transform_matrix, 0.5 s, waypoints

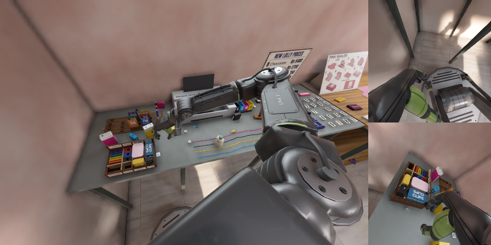R 451 -153 908, 3 0 -100, 62 78 2, 37, tips 15 20 124, 24 72 126, 6 73 125, -10 40 66, -21 39 60. L 109 187 631, -40 -54 -74, -85 -8 52, 96, tips 15 12 123, 21 -106 124, 4 -106 125, -13 -107 122, -28 -104 102. Base. Head -33 48. Camera 87 -44 1419, 57 -36 -74, -54 -84 0
right matrix: -0.783 0.621 0.034 0.451 0.622 0.783 0.003 -0.153 -0.024 0.024 -0.999 0.908; gripper: 0.037; thumb: 0.015 0.020 0.124; index: 0.024 0.072 0.126; middle: 0.006 0.073 0.125; ring: -0.010 0.040 0.066; little: -0.021 0.039 0.060
left matrix: 0.341 -0.850 -0.401 0.109 -0.836 -0.080 -0.542 0.187 0.429 0.521 -0.738 0.631; gripper: 0.096; thumb: 0.015 0.012 0.123; index: 0.021 -0.106 0.124; middle: 0.004 -0.106 0.125; ring: -0.013 -0.107 0.122; little: -0.028 -0.104 0.102
base: 0.000 0.000 0.000
head: -0.572 0.834

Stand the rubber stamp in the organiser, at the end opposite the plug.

right matrix: -0.431 0.902 0.024 0.410 0.902 0.431 -0.004 -0.346 -0.014 0.020 -1.000 0.908; thumb: 0.015 0.021 0.124; middle: 0.006 0.073 0.126; little: -0.020 0.039 0.060
left matrix: 0.341 -0.850 -0.401 0.109 -0.837 -0.080 -0.542 0.186 0.429 0.520 -0.739 0.632
